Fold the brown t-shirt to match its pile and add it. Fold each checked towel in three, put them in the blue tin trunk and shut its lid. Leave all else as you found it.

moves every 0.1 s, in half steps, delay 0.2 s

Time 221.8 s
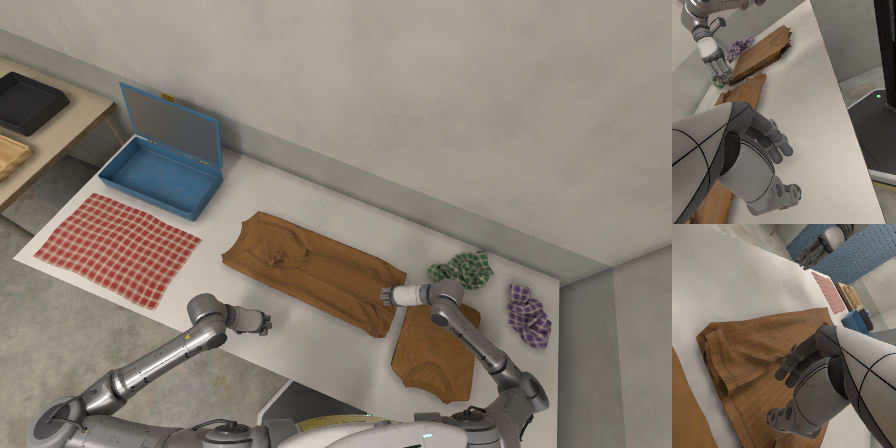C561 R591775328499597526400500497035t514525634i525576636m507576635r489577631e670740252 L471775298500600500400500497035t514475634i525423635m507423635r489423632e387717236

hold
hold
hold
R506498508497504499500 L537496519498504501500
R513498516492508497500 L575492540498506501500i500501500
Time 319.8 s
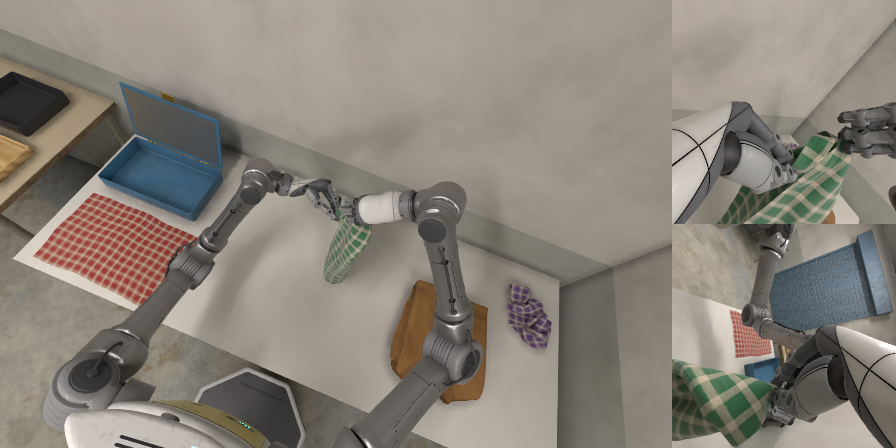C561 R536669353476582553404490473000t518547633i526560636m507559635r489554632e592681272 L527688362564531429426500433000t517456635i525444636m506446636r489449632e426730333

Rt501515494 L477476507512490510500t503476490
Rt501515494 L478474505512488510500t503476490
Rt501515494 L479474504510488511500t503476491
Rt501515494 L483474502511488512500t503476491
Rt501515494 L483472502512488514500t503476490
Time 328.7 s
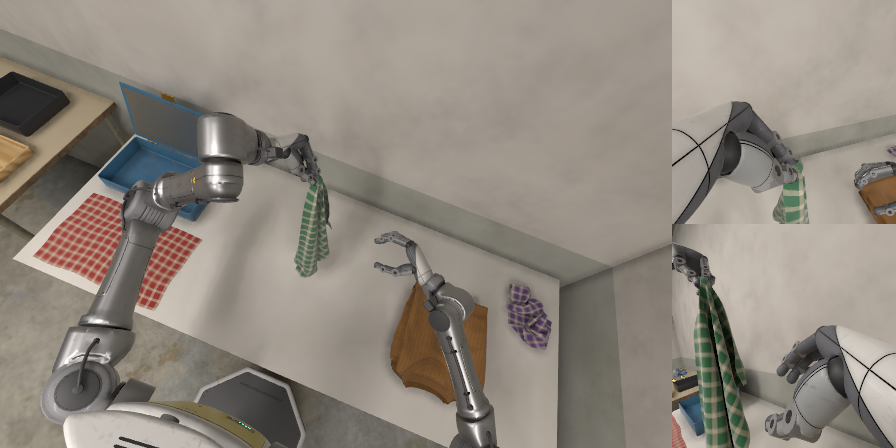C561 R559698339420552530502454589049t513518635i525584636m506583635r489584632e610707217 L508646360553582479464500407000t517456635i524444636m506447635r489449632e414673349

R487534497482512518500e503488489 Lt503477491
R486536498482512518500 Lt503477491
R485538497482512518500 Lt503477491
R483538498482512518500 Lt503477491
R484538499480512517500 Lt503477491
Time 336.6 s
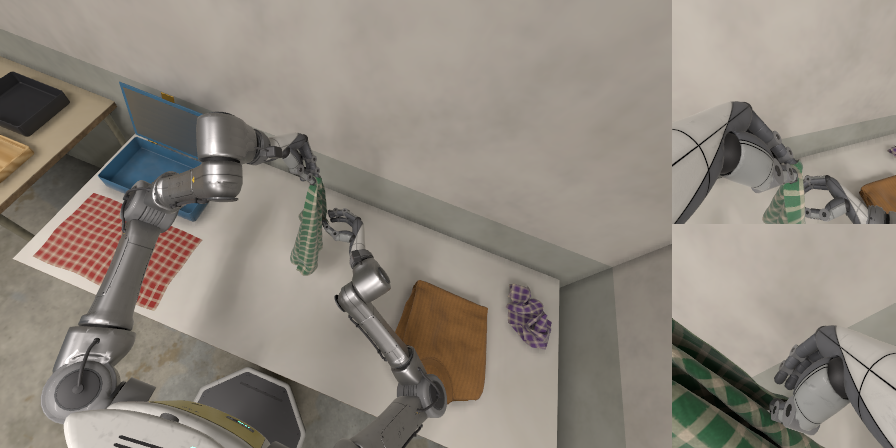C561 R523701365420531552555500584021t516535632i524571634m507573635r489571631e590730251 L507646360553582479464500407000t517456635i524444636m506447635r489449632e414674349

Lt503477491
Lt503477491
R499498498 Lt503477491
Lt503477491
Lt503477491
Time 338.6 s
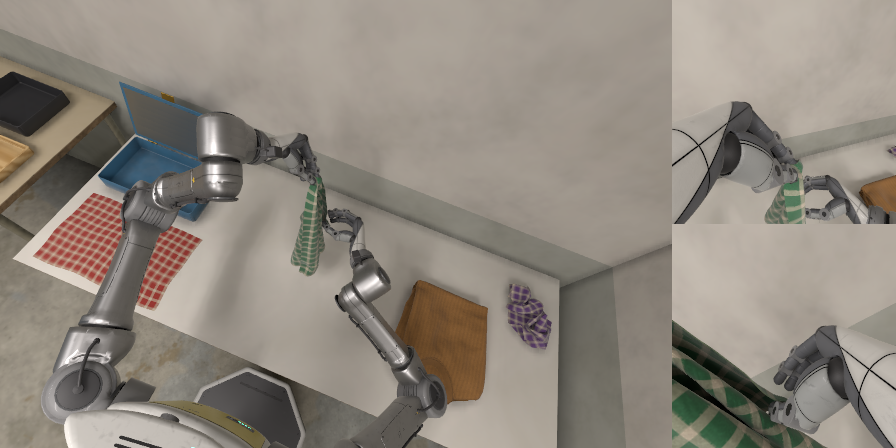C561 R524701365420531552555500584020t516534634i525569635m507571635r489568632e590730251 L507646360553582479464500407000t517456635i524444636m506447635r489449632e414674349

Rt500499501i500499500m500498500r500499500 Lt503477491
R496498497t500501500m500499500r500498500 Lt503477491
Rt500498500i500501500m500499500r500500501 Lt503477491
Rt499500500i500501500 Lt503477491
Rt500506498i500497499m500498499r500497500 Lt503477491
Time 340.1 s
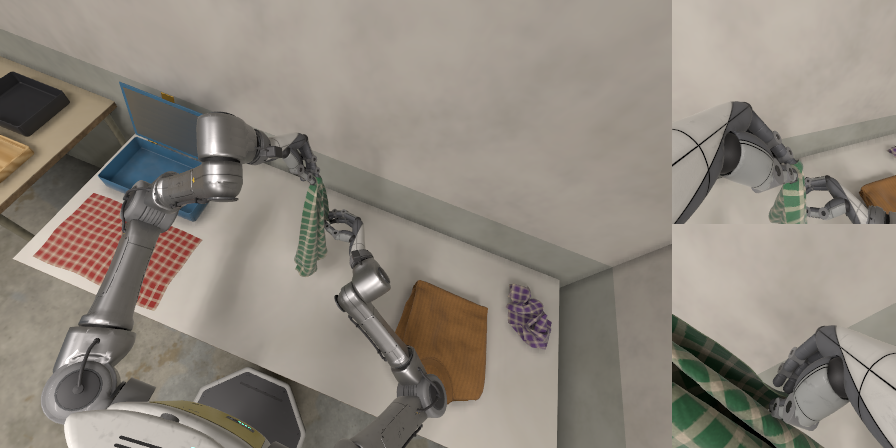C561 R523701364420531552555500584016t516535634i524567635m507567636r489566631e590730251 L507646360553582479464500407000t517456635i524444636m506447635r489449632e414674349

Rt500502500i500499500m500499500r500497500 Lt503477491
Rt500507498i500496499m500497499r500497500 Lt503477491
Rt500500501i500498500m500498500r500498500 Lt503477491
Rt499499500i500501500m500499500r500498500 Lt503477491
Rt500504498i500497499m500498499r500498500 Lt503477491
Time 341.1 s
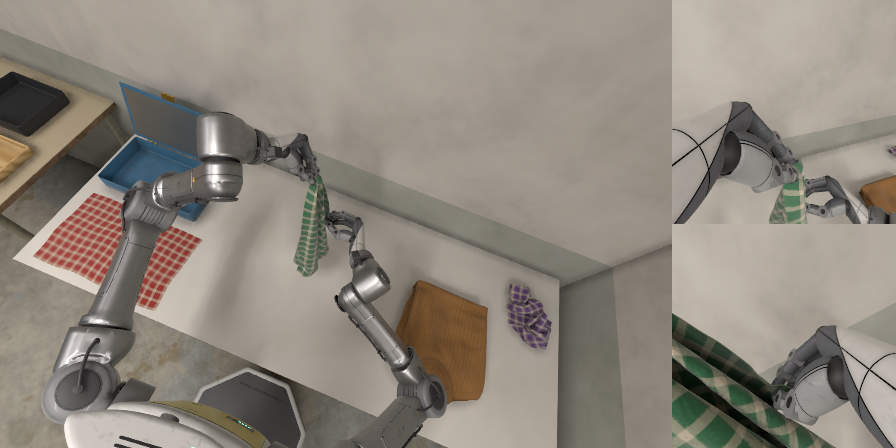C561 R523701364420531552555500584000t518546632i525561634m506559634r489558631e590730250 L507646360553582479464500407000t517456635i524444636m506447635r489449632e414674349

Rt501512495 Lt503477491
Rt501512495 Lt503477491
Rt501513495r500499500 Lt503477491
Rt501513495i498491497 Lt503477491
Rt501513495 Lt503477491
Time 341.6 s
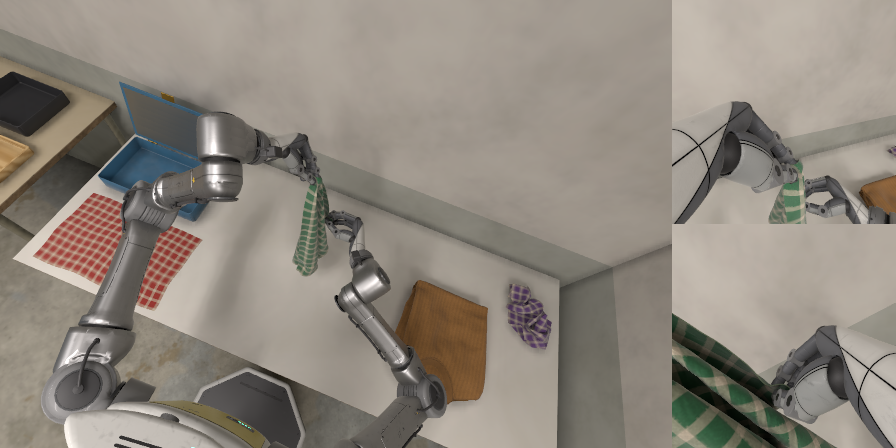C561 R523701364420531552555500584000t518547632i525561635m506559634r489558631e590730250 L507646360553582479464500407000t517456635i524444636m506447635r489449632e414674349

Rt501513495m500496499 Lt503477491
Rt501513495 Lt503477491
R498498496t501513494i499490496 Lt503477491
Rt501514494r500499500 Lt503477491
Rt501514494 Lt503477491
Rt501514494 Lt503477491
Rt501513494 Lt503477491
R501498497t501513495 Lt503477491
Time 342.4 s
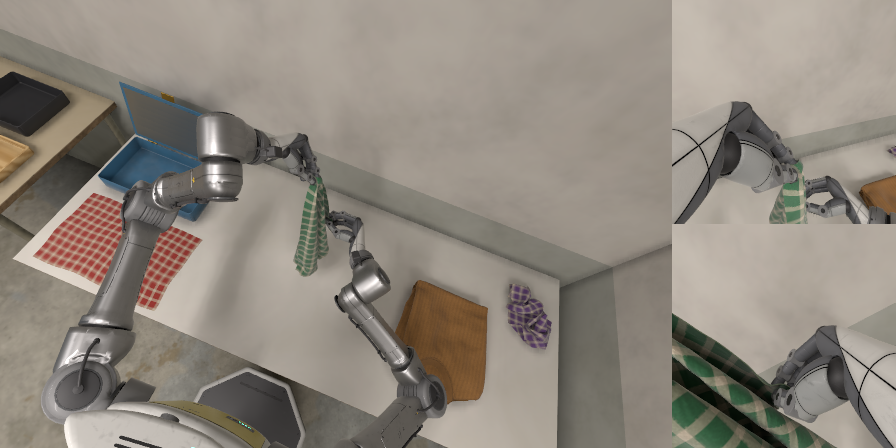C561 R523701364420531552555500584000t518547632i525561635m507559635r489556631e590730250 L507646360553582479464500407000t517456635i524444636m506447635r489449632e414674349

R511494490t501513495 Lt503477491
R523490484t501513495 Lt503477491
R530488480t501513495 Lt503477491
R534486478t501513494 Lt503477491
R534486478t501513494e526476471 Lt503477491
R532486479t501513495e526476471 Lt503477491
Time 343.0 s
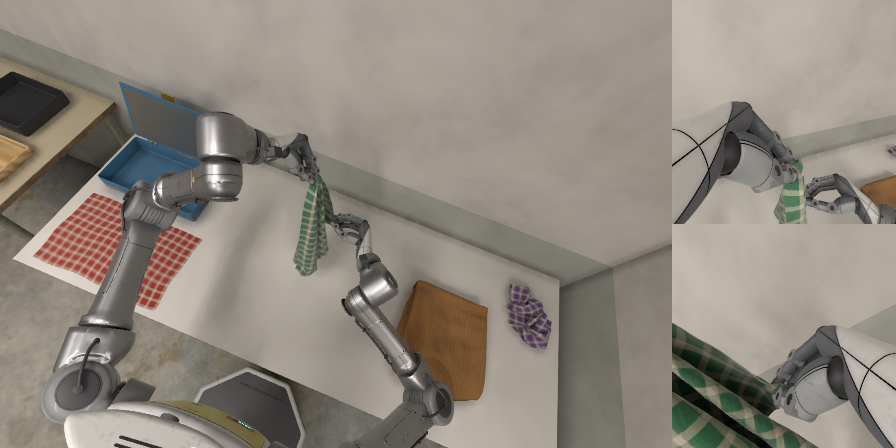C561 R528700362420531552555500584000t518548632i525561635m507559635r489556631e593728247 L507646360553582479464500407000t517456635i524444636m506447635r489449632e414674349

R519490485t501513495e516484483 Lt503477491
Rt501514495e506494495 Lt503477491
Rt501513495m500496498 Lt503477491
R497498499t501513494i498489496 Lt503477491
Rt501513494m499495498 Lt503477491
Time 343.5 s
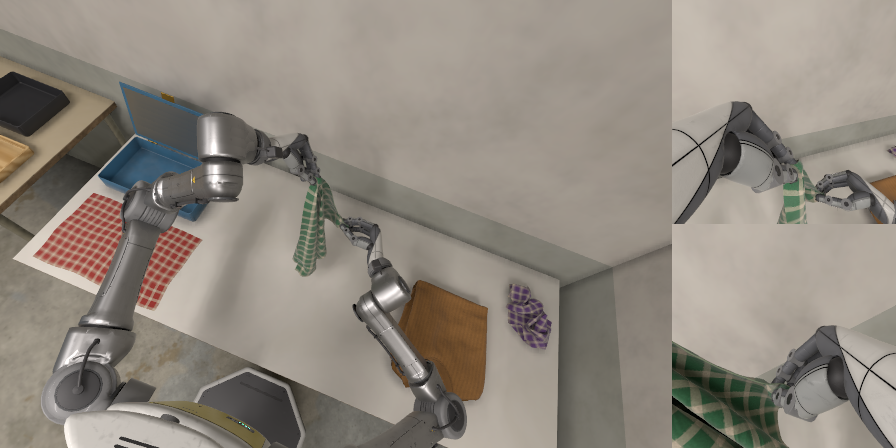C561 R535698358420531552555500584000t518548632i525562635m507559635r489556631e598724241 L508646360553582479464500407000t517456635i524444636m506447635r489449632e414674349

Rt501513494 Lt503477491
Rt501514494 Lt503477491
Rt501514494m500496498 Lt503477491
Rt501514494 Lt503477491
Rt501514494 Lt503477491
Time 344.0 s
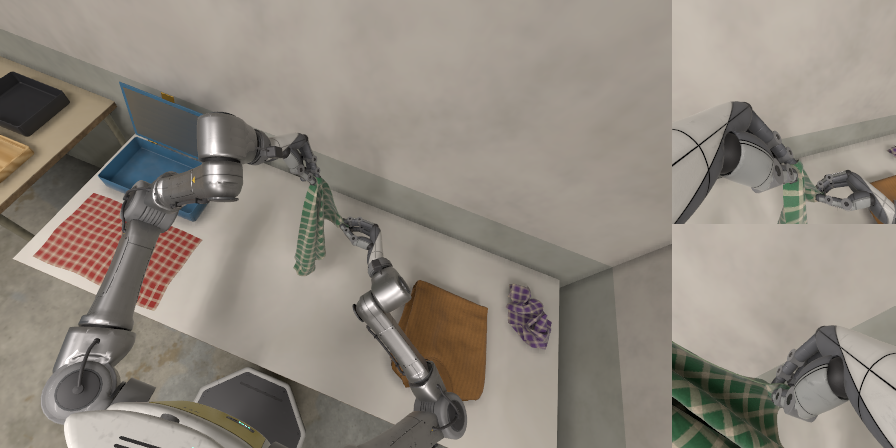C561 R535698358420531552555500584000t518548632i525561635m506558635r489556631e598724241 L508646360553582479464500407000t517456635i524444636m506447635r489449632e414674349

Rt501514494 Lt503477491
Rt501514494 Lt503477491
Rt501514494 Lt503477491
Rt501514494 Lt503477491
Rt501514494 Lt503477491
Rt501514494 Lt503477491
Rt501514494 Lt503477491
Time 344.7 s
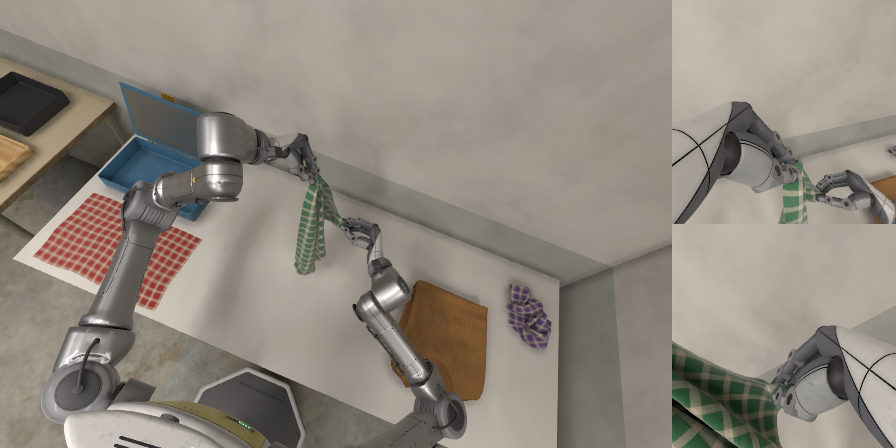C561 R535698358420531552555500584000t518548632i525561635m506558635r489556631e598724241 L508646360553582479464500407000t517456635i524444636m506447635r489449632e414674349

Rt501514494 Lt503477491
Rt501514494 Lt503477491
Rt501514494 Lt503477491
Rt501514494 Lt503477491
Rt501514494 Lt503477491
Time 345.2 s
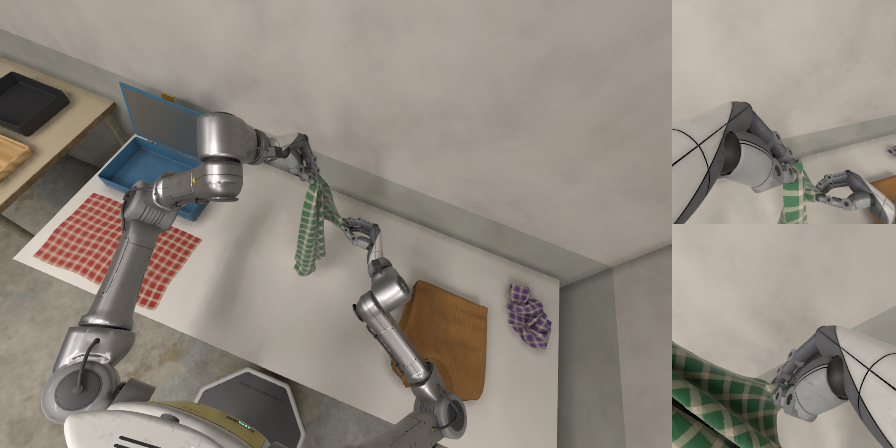C561 R535698358420531552555500584000t518548632i525561635m506558635r489556631e598724241 L508646360553582479464500407000t517456635i524444636m506447635r489449632e414674349

Rt501514494 Lt503477491
Rt501514494 Lt503477491
Rt501514494 Lt503477491
Rt501514494 Lt503477491
Rt501514494 Lt503477491
Rt501514494 Lt503477491
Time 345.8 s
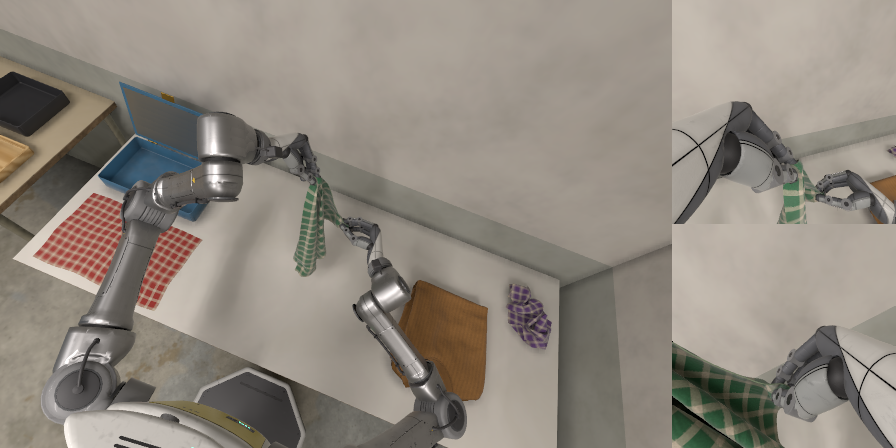C561 R535698358420531552555500584000t518548632i525561635m506558635r489556631e598724241 L508646360553582479464500407000t517456635i524444636m506447635r489449632e414674349

Rt501514494 Lt503477491
Rt501514494 Lt503477491
R500494491499500498500t501514494 L493500495t503477491
R504488478496498493500t501514494 L483506489502498504500t503477491e471494501
R508482467494496488500t501514494 L474510484503498505500t503477491e455484501
R508478462490494485500t501514494 L470508482503500505500t503477491
R508478462489494483500t501514494 L470508482503502505500t503477491
R507476465491494482500t501514494 L471510483501502506500t503477491e465488498
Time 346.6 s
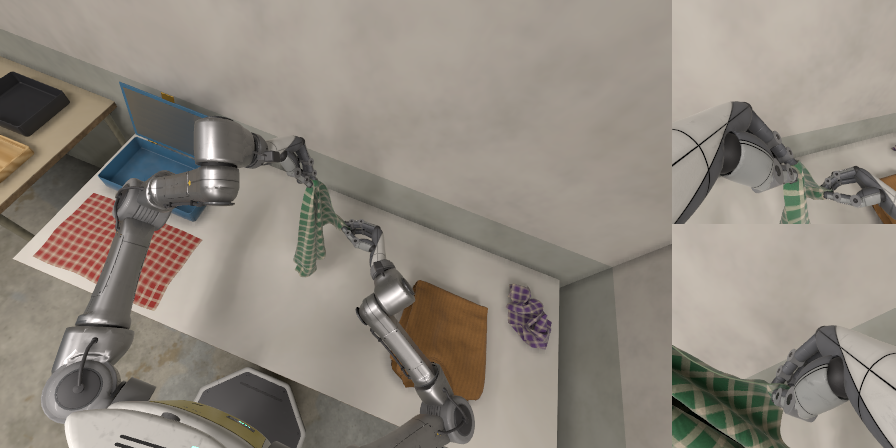C561 R536696354421536550554500584000t518548632i525561635m506558635r489556631e601718238 L505647359552583481465500406000t517456635i524444636m506447635r489449632e409672349

R506476468491494482500t501514494 L472512485501500506500t503477491e455480496
R500472466489494483500t501514494 L469510484503500505500t503477491
R498472465488496481500t501514494 L468510483503500505500t503477491
R495470469489496479500t501514494 L470510482501500506500t503477491e474500498
R493468470489494479500t501514494 L471510483501500506500t503477491e463486494
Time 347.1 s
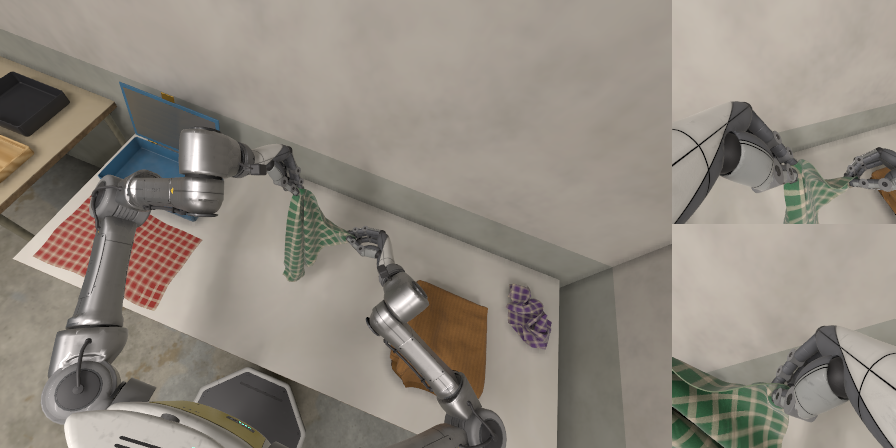C561 R538691345425552542549500587000t518548632i525561635m506558635r489556631e609701233 L498651355547586482464500407000t517455635i524444636m506447635r489449632e400669348

R493466470489494479500t501514494 L471512483501500506500t503477491e458484493
R492464468489494479500t501514494 L470512482503500505500t503477491e469490493
R491462469488494477500t501514494 L470510482503500505500t503477491e475498495
R490460472488494477500t501514494 L471510483501500506500t503477491
R488462472489494479500t501514494 L472512485501502506500t503477491
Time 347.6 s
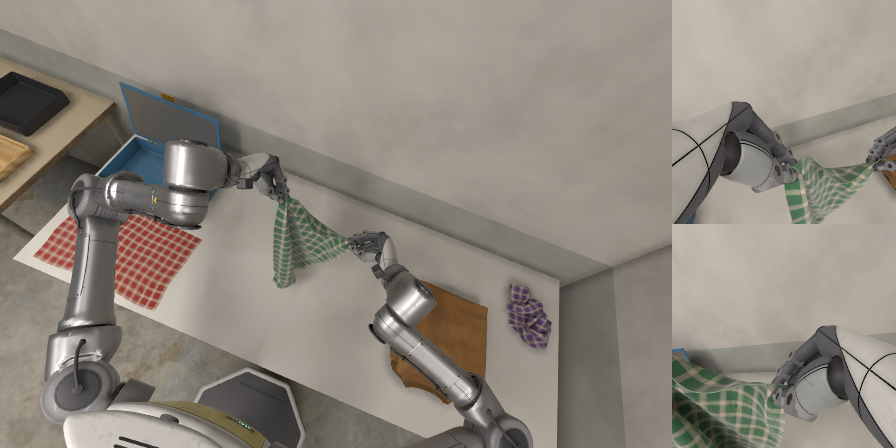C561 R537683336435569533545500589000t518548632i525561635m506558635r489556631e611684232 L490654351543589484464500407000t517455635i524444636m506447635r489449632e391666347

R486464473490496480500t501514494 L472510485501502506500t503477491
R486464473492496480500t501514494 L474508484503500505500t503477491
R484462474492494480500t501514494 L476510483503500505500t503477491e468486490
R482462478491494482500t501514494 L476510483501500506500t503477491e463474485
R478464480491496482500t501513494 L474508484501500506500t503477491
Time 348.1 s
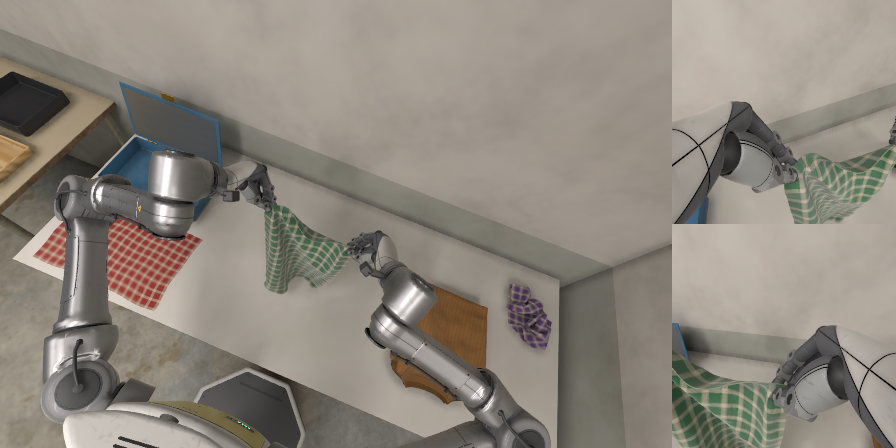C561 R535675329449583524542500591000t518548632i525561635m506558635r489556631e610669236 L483658347538591485464500407000t517455635i524444636m506447635r489449632e385666345

R478464480493496481500t501513494 L475508486503500505500t503477491
R476466481494496483500t501513494 L477510485503500505500t503477491
R475466482494496483500t501514494 L478510484t503477491
R478470484495496487500t501514494 L482508487500500504500t503477491
R487480489t501514494 L489502492t503477491
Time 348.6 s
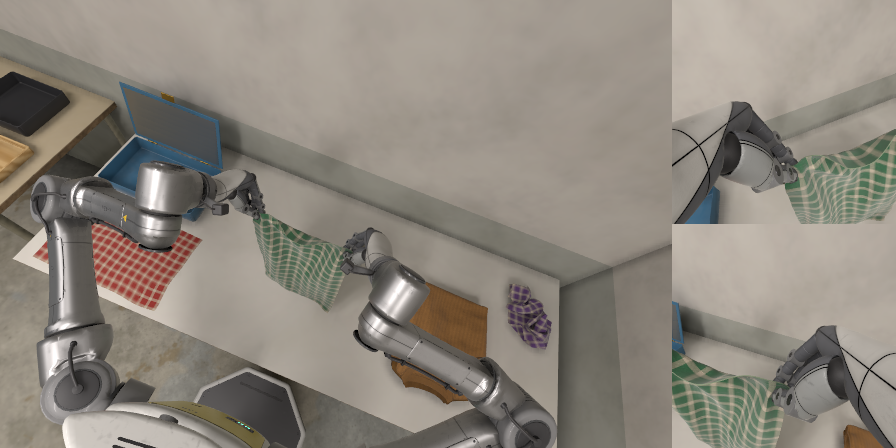C561 R531666324462591515538500593000t518548632i525561635m506558634r489556631e605658243 L477661344534593488464500407000t517455635i524444636m506447635r489449632e377663342

R497492495499500498500t501514494 Lt503477491
Rt501514494 L501498497t503477491
Rt501514494 Lt503477491
R499500498t501514494 Lt503477491
Rt501514494 Lt503477491
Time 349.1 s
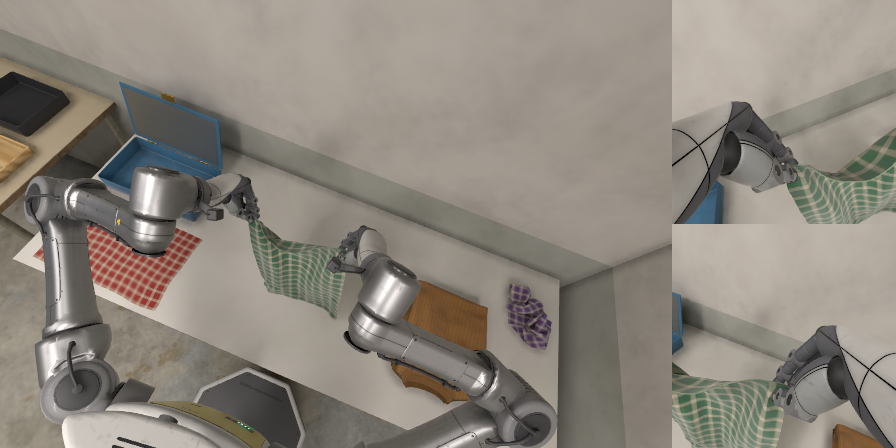C561 R528662321468594513536500593000t518548632i525561635m506558634r489556631e603653246 L475662342532594488464500407000t517455635i524444636m506447635r489449632e375662342

Rt501514494 Lt503477491
R499500498t501514494 Lt503477491
R499500498t501514494 Lt503477491
Rt501514494 Lt503477491
Rt501514494 Lt503477491
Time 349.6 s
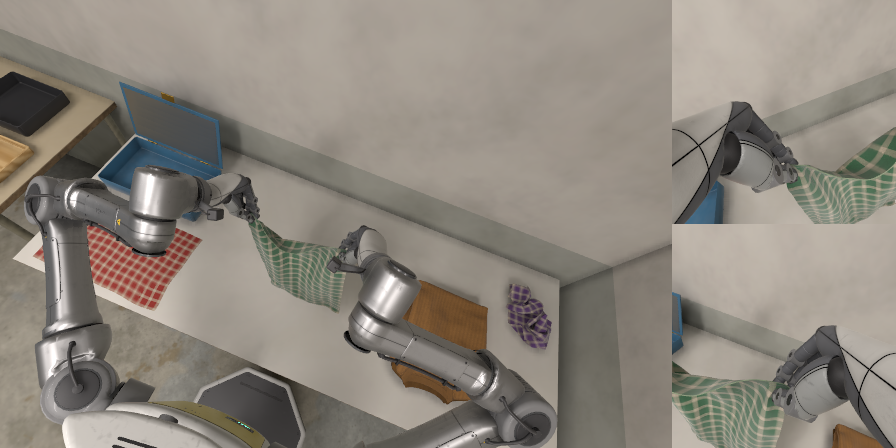C561 R528662322468594513536500593000t518548632i525561635m506558634r489556631e603653246 L474662342532594488464500407000t517455635i524444636m506447635r489449632e375662342

Rt501514494 Lt503477491
Rt501514494 Lt503477491
Rt501514494 Lt503477491
Rt501514494 Lt503477491
Rt501514494 Lt503477491
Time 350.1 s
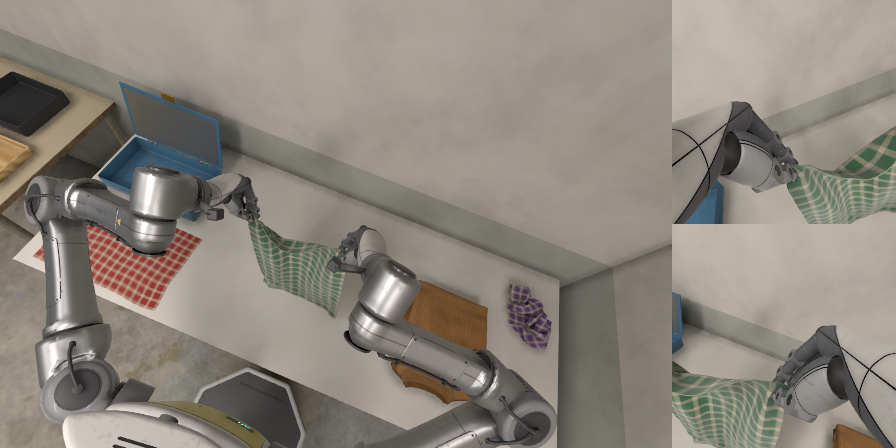C561 R528662322468594513536500593000t518548632i525561635m506558634r489556631e603653246 L474662342532594488464500407000t517455635i524444636m506447635r489449632e375662342

Rt501514494 Lt503477491
Rt501514494 Lt503477491
Rt501514494 Lt503477491
Rt501514494 Lt503477491
Rt501514494 Lt503477491
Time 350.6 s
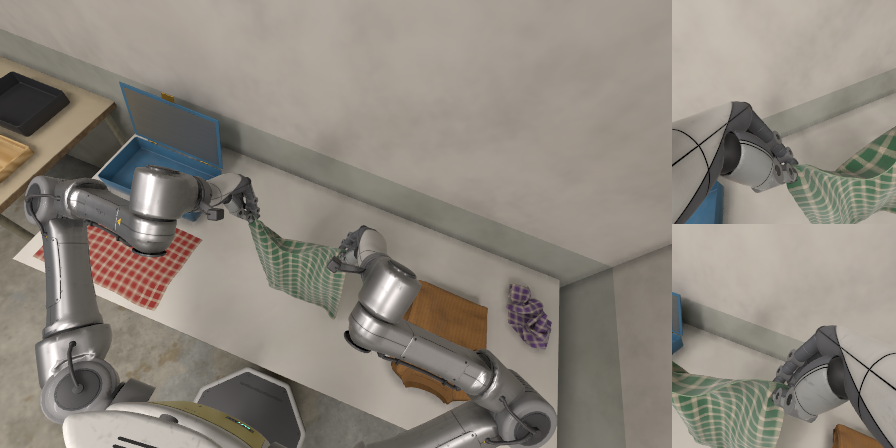C561 R528662322468594513536500593000t518548632i525561635m506558634r489556631e603653246 L475662342532594488464500407000t517455635i524444636m506447635r489449632e375662342

Rt501514494 Lt503477491
Rt501514494 Lt503477491
Rt501514494 Lt503477491
Rt501514494 Lt503477491
Rt501514494 Lt503477491
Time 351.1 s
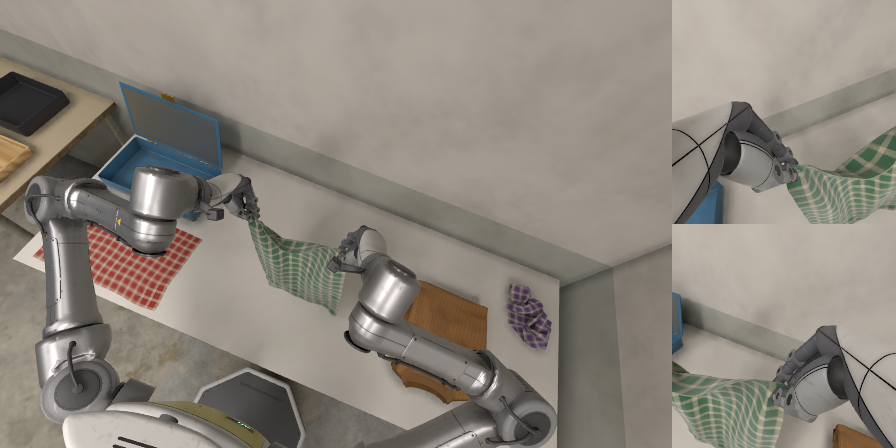C561 R528662322468594513536500593000t518548632i525561635m506558634r489556631e603653246 L475662342532594488464500407000t517455635i524444636m506447635r489449632e375662342

Rt501514494 Lt503477491
Rt501514494 Lt503477491
Rt501514494 Lt503477491
Rt501514494 Lt503477491
Rt501514494 Lt503477491
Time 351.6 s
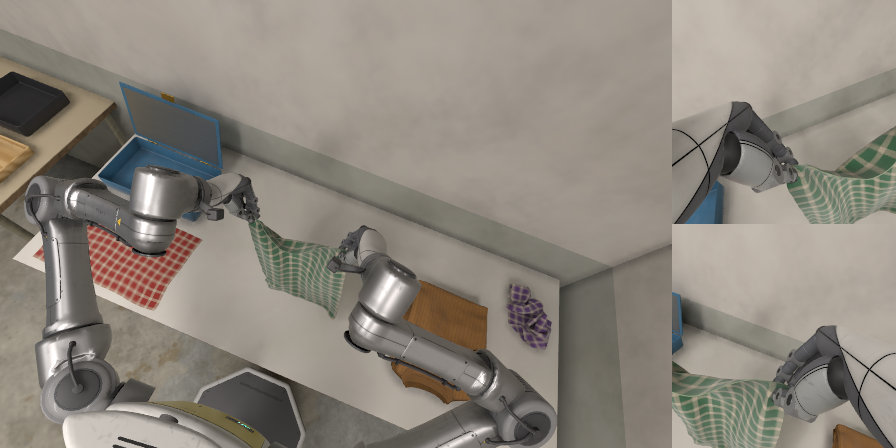C561 R528662322468594513536500593000t518548632i525561635m506558634r489556631e603653246 L475662342532594488464500407000t517455635i524444636m506447635r489449632e375662342

Rt501514494 Lt503477491
Rt501514494 Lt503477491
Rt501514494 Lt503477491
Rt501514494 Lt503477491
Rt501514494 Lt503477491
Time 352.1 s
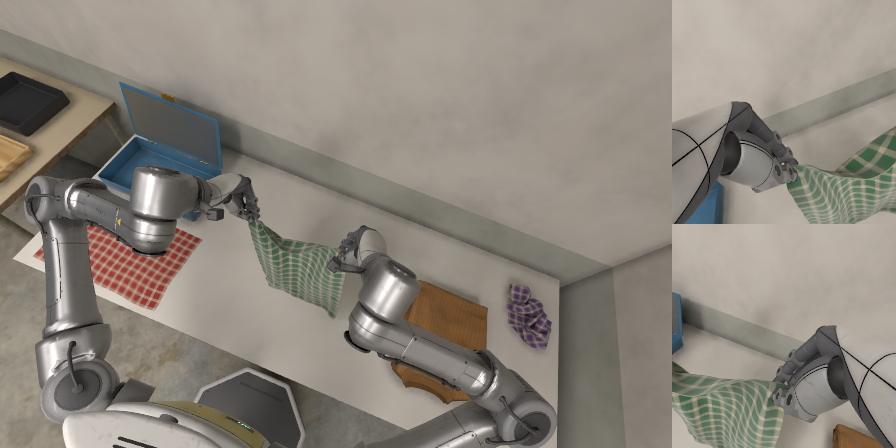C561 R528662322468594513536500593000t518548632i525561635m506558634r489556631e603653246 L475662342532594488464500407000t517455635i524444636m506447635r489449632e375662342

Rt501514494 Lt503477491
Rt501514494 Lt503477491
Rt501514494 Lt503477491
Rt501514494 Lt503477491
Rt501514494 Lt503477491
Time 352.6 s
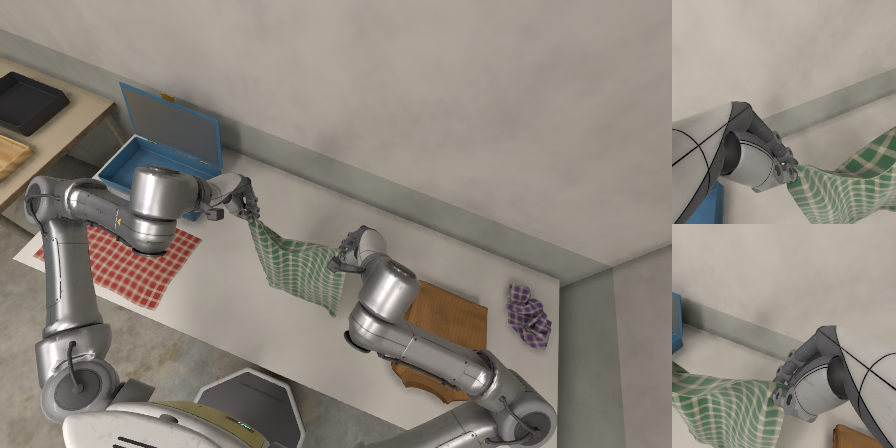C561 R528662322468594513536500593000t518548632i525561635m506558634r489556631e603653246 L475662342532594488464500407000t517455635i524444636m506447635r489449632e375662342

Rt501514494 Lt503477491
Rt501514494 Lt503477491
Rt501514494 Lt503477491
Rt501514494 Lt503477491
R501508493499500498500t501514494 L494508497501500502500t503477491
R505520488497500495500t501514494 L487520496503500505500t503477491
R509528486496500493500t501514494 L485528497504500507500t503477491
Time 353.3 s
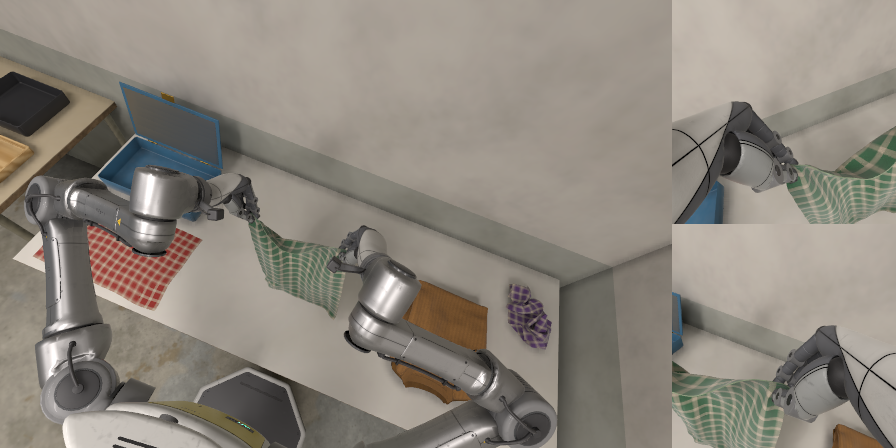C561 R528662322468594513536500593000t518548632i525561635m506558634r489556631e603653246 L474662342532594488464500407000t517455635i524444636m506447635r489449632e375662342

R510530488498500492500t501514494 L486530498503500505500t503477491
R507530492499500494500t501514494 L490530498503500505500t503477491
R504528495498498496500t501514494 L492528497503500505500t503477491
R501526497498498496500t501514494 L496528500500500504500t503477491
R502526499498500496500t501514494 L500526500500500504500t503477491
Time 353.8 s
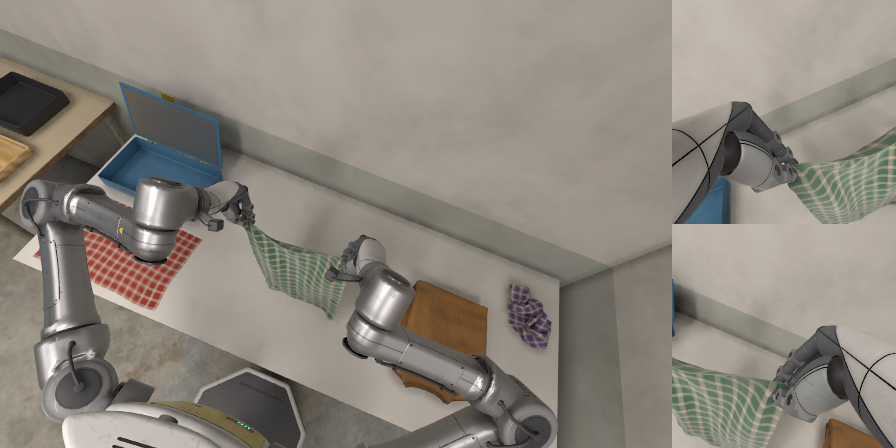C561 R531670319473596511536500593000t518548632i525561635m506558634r489556631e604656244 L471670342527596490464500407000t517455635i524444636m506447635r489449632e372665341

R501526502t501514494 L501526502t503477491
R501526506499500498500t501514494 L503526505501500502500t503477491
R502524508501500497500t501514494 L505524509t503477491
R503524510501500497500t501514494 L506522511501500502500t503477491
R504524512499500498500t501514494 L504524512t503477491
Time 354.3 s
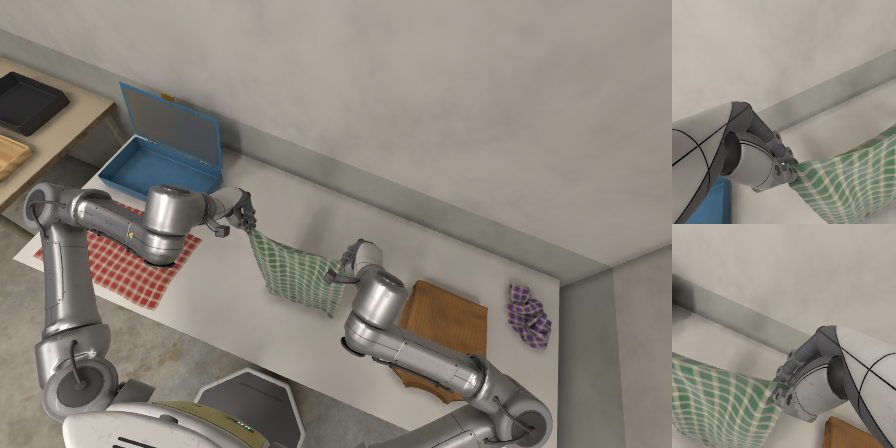C561 R532678321475596509536500593000t518548632i525561635m506558634r489556631e605659244 L471678344524597490464500407000t517455635i524444636m506447635r489449632e372669341

R505524513499500498500t501514494 L504524512503500501500t503477491
R506524515499500498500t501514494 L506522515503500501500t503477491
R505522518501500497500t501514494 L506522517502500504500t503477491
R507522521501500497500t501514494 L508524520t503477491
R509522522499500498500t501514494 L509522522501500502500t503477491
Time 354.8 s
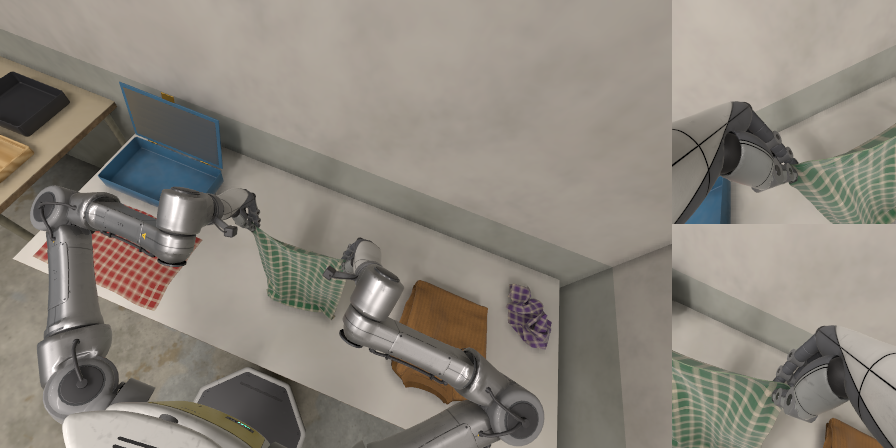C561 R533685325477597508536500593000t518548632i525561635m506558634r489556631e605664246 L473684348522597491464500407000t517455635i524444636m506447635r489449632e372674342

R511522526499502498500t501514494 L511522526501500502500t503477491
R510522528501502497500t501514494 L510522528t503477491
R511522530501500497500t501514494 L511524530503500501500t503477491
R511526530t501514494e492514515 L512526532503500501500t503477491
R512528532499500498500t501514494 L514528531t503477491
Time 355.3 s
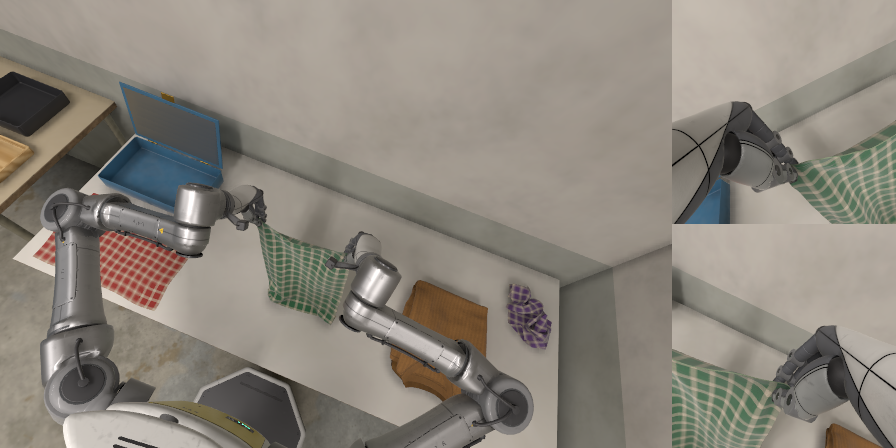C561 R536691332479598508536500593000t518548632i525561635m506558634r489556631e604668250 L476691355520598492464499407000t518455635i524443636m506447635r489449632e374678343

R513530534501500497500t501514494 L512530532501500502500t503477491
R514534536501500497500t501514494 L514534536504498503500t503477491
R515536537503500496500t501514494 L515538537t503477491
R514540540503502496500t501514494 L516538539504500500500t503477491
R514542540503502496500t501514494 L516540539504500500500t503477491
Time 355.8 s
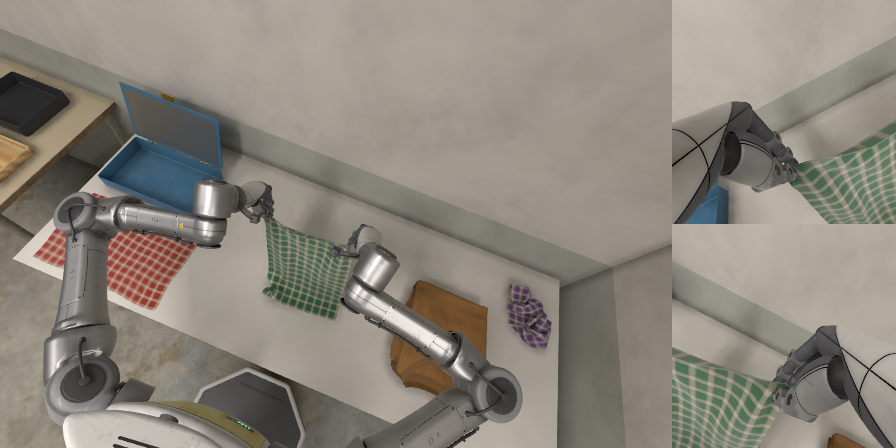C561 R540700342481598507536500593000t518548632i525561635m506558634r489556631e603673253 L480700365518598493464500407000t518455635i524443636m506447635r489449632e378684344

R514542540t501514494 L516542539504500500500t503477491
R517544541505500497500t501514494 L515544542504498500500t503477491
R515542542505500497500t501514494 L517544541506498499500t503477491
R517544541505502497500t501514494 L517544541506498499500t503477491
R515542542505502497500t501514494 L517542541506500499500t503477491
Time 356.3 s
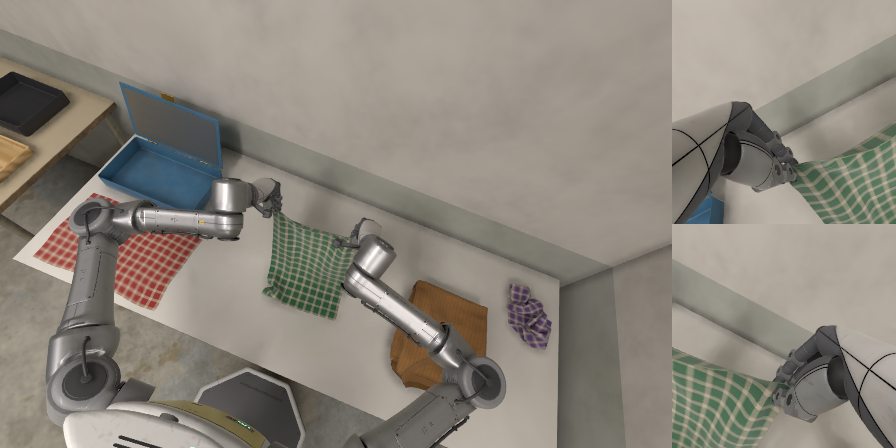C561 R544711354484598510536497593000t518548632i525561635m506558634r489556631e601681258 L484711377518598496465503406000t518455635i524443636m506447635r489449632e381691344

R514542540505502497500t501514494 L514544540505500497500t503477491
R515542537505502497500t501514494 L513542538505498497500t503477491
R515540537505500497500t501514494e488522515 L515540537505498497500t503477491
R514540536506500499500t501514494 L515538537505498497500t503477491
R514538536506502499500t501514494 L514538536505500497500t503477491
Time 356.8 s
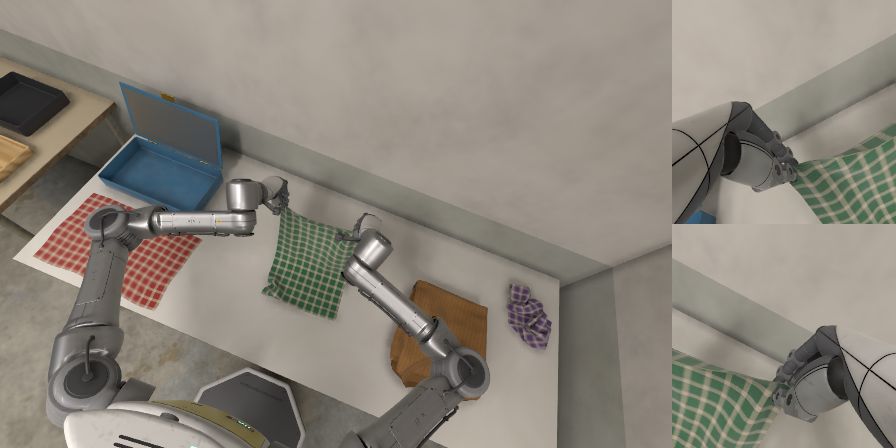C561 R549723365486598513537493592000t518548632i525561635m506558634r489556631e598690262 L489723389519598501466507406000t518455635i524443636m506447635r489449632e385699344

R515540537507502496500t501514494 L514540536508500498500t503477491e520520499
R513538538507502496500t501514494 L514540536508498498500t503477491
R514540536508502498500t501514494 L514538536507498496500t503477491
R513540534508500498500t501514494 L514538536507498496500t503477491
R514538536508500498500t501514494 L514538536507498496500t503477491
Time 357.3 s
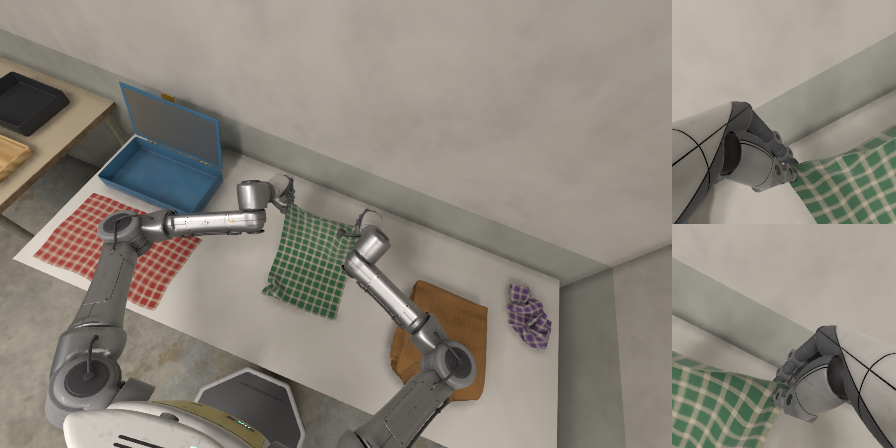C561 R553734376489598518538488592000t518548632i525561635m506558634r489556631e595696266 L493734399520598505466512407000t518455635i524443636m506447635r489449632e390704344

R514538536508502498500t501514494 L514538536507498496500t503477491
R513540534507502496500t501514494 L514540536509498495500t503477491
R513538534509502495500t501514494 L511540535510498497500t503477491
R513538534510502497500t501514494 L513538534510500497500t503477491
R513538534510502497500t501514494 L513536534509500495500t503477491
